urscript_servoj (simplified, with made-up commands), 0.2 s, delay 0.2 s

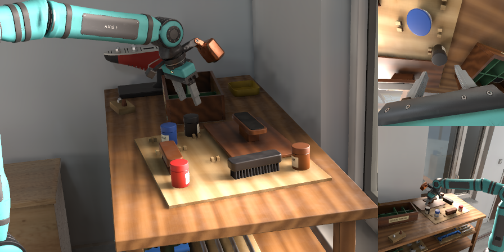R joints 1 0 105 0 57 0, 716 -13 925, 31 -1 -95, 2 100 0, 66. Base. Camera -363 -1482 1472, 56 76 -33, 79 -61 -7
servoj([0.0194, -0.0081, 1.8346, 0.0006, 0.9940, -0.0007])
rq_move(102)
set_base([0.000, 0.000, 0.0000])

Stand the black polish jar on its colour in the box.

servoj([0.0209, 0.0060, 1.8969, 0.0014, 0.9176, -0.0027])
set_base([0.000, 0.000, 0.0001])
